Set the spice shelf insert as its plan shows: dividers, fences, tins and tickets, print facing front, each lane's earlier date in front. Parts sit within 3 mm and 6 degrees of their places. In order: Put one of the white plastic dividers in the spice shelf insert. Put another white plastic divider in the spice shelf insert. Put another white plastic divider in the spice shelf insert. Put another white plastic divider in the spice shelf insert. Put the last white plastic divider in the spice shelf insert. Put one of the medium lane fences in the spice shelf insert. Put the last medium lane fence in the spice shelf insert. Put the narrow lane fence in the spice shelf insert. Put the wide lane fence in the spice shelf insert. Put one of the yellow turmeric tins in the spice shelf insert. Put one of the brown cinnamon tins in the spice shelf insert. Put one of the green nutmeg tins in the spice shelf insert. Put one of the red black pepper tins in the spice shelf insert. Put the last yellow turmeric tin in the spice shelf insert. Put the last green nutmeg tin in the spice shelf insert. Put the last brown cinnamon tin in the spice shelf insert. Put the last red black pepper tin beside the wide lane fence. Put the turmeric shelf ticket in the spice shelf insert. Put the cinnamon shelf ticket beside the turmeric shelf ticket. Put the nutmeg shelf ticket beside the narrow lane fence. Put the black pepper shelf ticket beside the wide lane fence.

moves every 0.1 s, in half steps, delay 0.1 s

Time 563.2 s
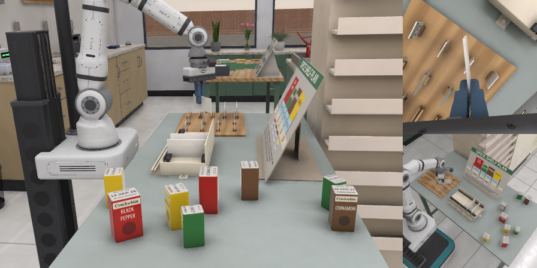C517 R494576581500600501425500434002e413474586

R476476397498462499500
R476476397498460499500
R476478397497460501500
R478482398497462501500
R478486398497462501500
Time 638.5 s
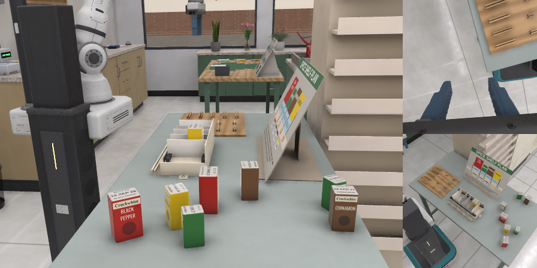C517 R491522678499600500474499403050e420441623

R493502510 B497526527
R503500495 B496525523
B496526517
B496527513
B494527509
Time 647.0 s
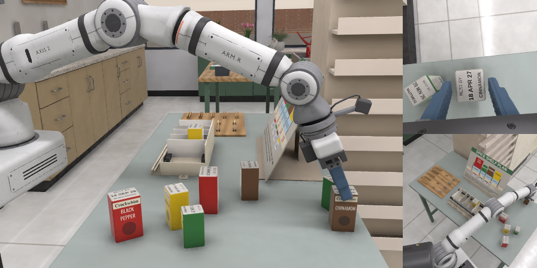C517 R566588420539592496488500401050e460505453

hold
R499502502
R500500500499500502479
hold
hold
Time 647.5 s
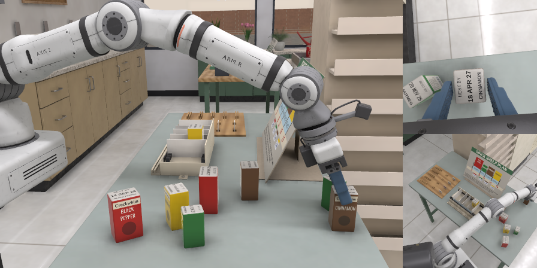C517 R566589420538592495488500401040e461506453

hold
R500498500
R500488500
R500474500
R497448505500502500500
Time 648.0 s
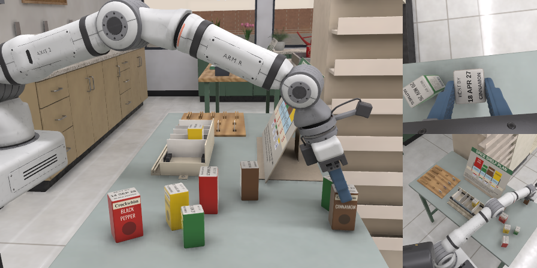C517 R566585420538592495488500401039e460504453

R490426510500506500500
R478414526502512501500
R466414542504518505500
R456424557504526508500
R447438568504530508500
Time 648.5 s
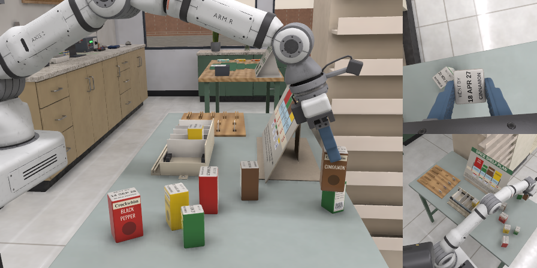C517 R560566429535593492474501403039e454485460

R442454574503534507500
R441464576503536507500
R441474576503536507500
R441480576503534507500
R439486575502534504500
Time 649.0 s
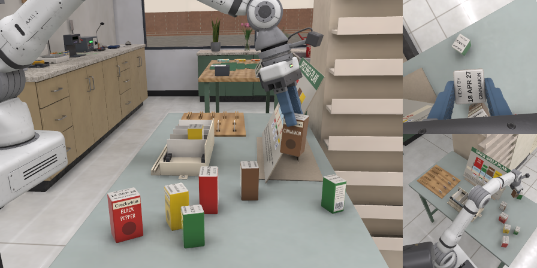C517 R544556449526595484445501417039e443467473

R439490575502536504500
R440494578501536506500
R443496577499536504500
R441496576498536503500
R439496575499536502500
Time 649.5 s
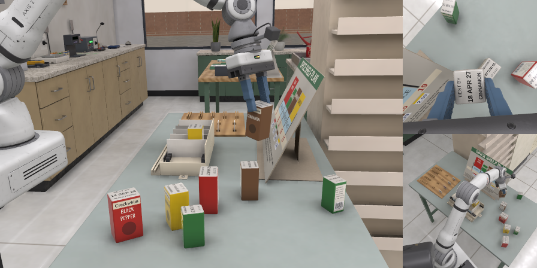C517 R526555472516596475418499443039e434458485

R441496576499536502500
R441496576497536501500
R441496576494534501500
R441498576494534501500
R441496576496536499500
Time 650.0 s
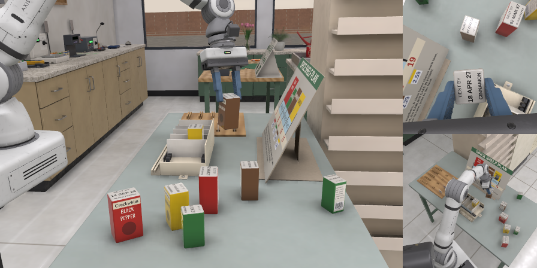C517 R512554490508594468405497469039e427453495

R441496576496536499500
R439496575494536498500
R442498574494534498500
R447500568494530498500
R453506558494526498500
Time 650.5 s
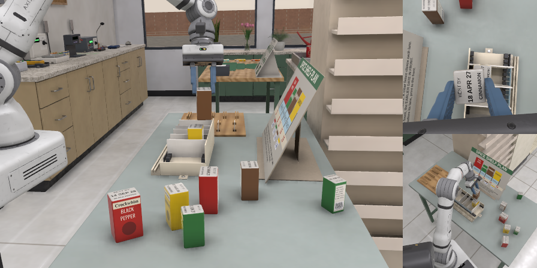C517 R495553512498592461400499503039e422452505

R468510539496520499500
R483514522498512499500
R494508508
R498502503
hold
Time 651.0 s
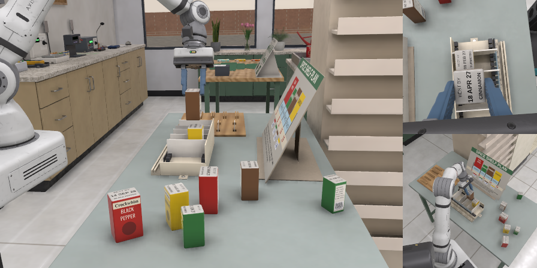C517 R492555516495591460401500511039e422453508

hold
R508506498
R514514500503500499500
R512528501
R504542501
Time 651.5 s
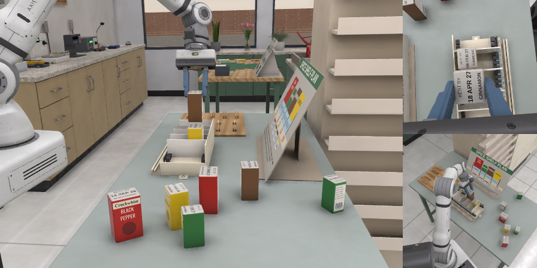C517 R494559516495592461401500511039e424454508

R500550500
R500552500
R500552500
R500550500
R501542498
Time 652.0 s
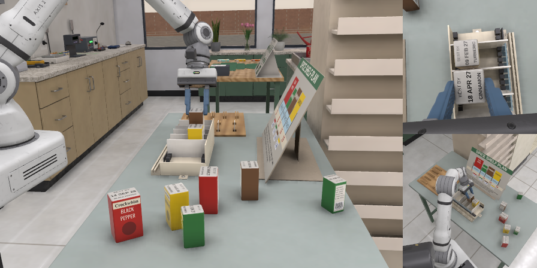C517 R494573516496592461401500510039e430460511

R501532498
R503522499
R503516499
R503508499
hold
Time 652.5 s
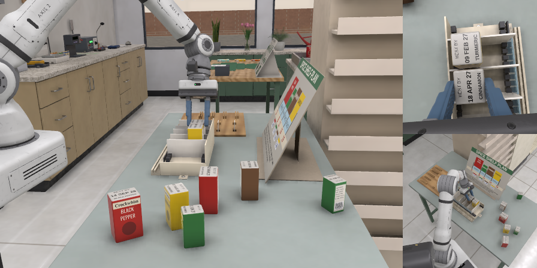C517 R494579516495592461401500511039e433462512

hold
R500504500500500500511
hold
hold
hold
R500492500
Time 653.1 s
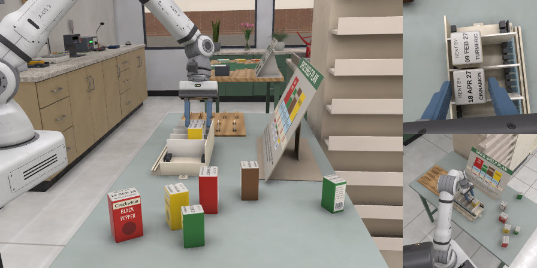C517 R494579516495592461401500511050e433463512

R500480500
R500462493503498499500
R500444478
R498448450504498501512
R499470420509494501500
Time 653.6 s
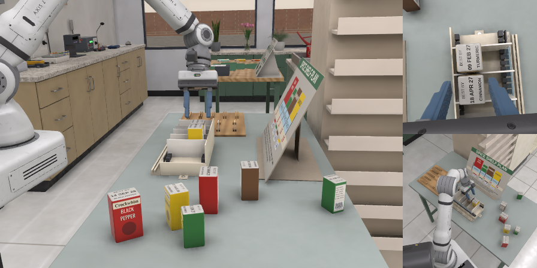C517 R494569511496593463400500509050e428457507

R500494398511492502500
R500506391511492502500
R500510391512492501500
R498512392512492501500
R498514392512492501500
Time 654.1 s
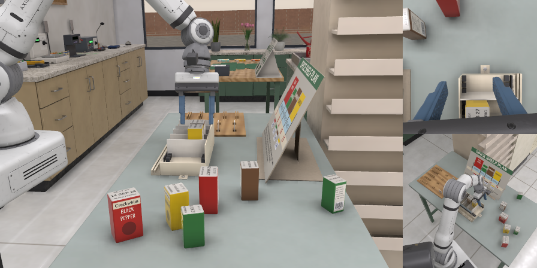C517 R494570482497596473400497501062e426452491

R500514393509492501500
R500512393509492501500
R498512392510492500500
R498514392512494501500
R498514392512492501500
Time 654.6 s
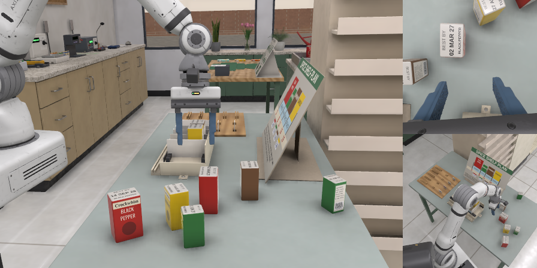C517 R493574453498599484400497494062e427453475

R500514393510492500500
R500512393510492500500
R498512392510492500500
R498514392510492500500
R500516398508492498500
